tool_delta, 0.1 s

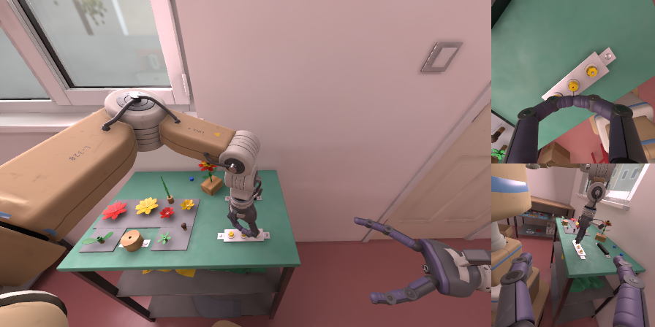R 260 363 162, -94 21 27, 23 -19 95, 126, tips 0 -74 146, 0 74 147. L -12 490 291, -1 100 0, 79 1 -61, 0, tips 0 7 130, 0 -5 131. Base. Camera 530, 0 60 80, 100 0 0

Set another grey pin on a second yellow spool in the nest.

R500500500500500500500 L500500501500500500500t500494496i500510493 B500500500
